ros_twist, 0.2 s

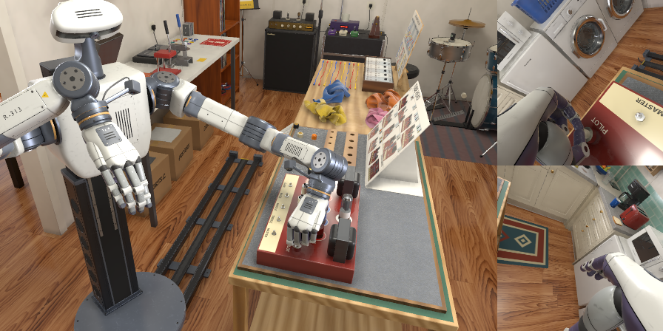R 520 -167 337, 0 0 -100, 100 0 0, 96, tips 15 -12 123, 21 106 124, 4 106 125, -13 107 122, -28 104 102. L 681 190 82, 1 -1 -100, -18 98 -1, 0, tips 17 -40 105, 20 -50 106, 6 -44 64, -10 -42 58, -22 -42 52. Base. Camera 1146 -461 788, -61 61 -51, 70 71 2

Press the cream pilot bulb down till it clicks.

right_twist: {linear: {x: 0.000, y: 0.000, z: 0.000}, angular: {x: 0.00, y: 0.00, z: 0.00}}
right_gripper: {position: 0.096}
right_thumb: {thumb_x: 0.000, thumb_y: 0.000, thumb_z: 0.000}
right_index: {index_x: 0.000, index_y: 0.000, index_z: 0.000}
right_middle: {middle_x: 0.000, middle_y: 0.000, middle_z: 0.000}
right_ring: {ring_x: 0.000, ring_y: 0.000, ring_z: 0.000}
right_little: {little_x: 0.000, little_y: 0.000, little_z: 0.000}
left_twist: {linear: {x: 0.001, y: 0.002, z: 0.034}, angular: {x: 0.00, y: 0.00, z: 0.00}}
left_gripper: {position: 0.000}
left_thumb: {thumb_x: 0.000, thumb_y: 0.000, thumb_z: 0.000}
left_index: {index_x: 0.000, index_y: 0.000, index_z: 0.000}
left_middle: {middle_x: 0.000, middle_y: -0.005, middle_z: -0.004}
left_ring: {ring_x: 0.000, ring_y: -0.003, ring_z: -0.005}
left_little: {little_x: 0.000, little_y: 0.000, little_z: 0.000}
cmd_vel: {linear: {x: 0.000, y: 0.000}, angular: {z: 0.00}}
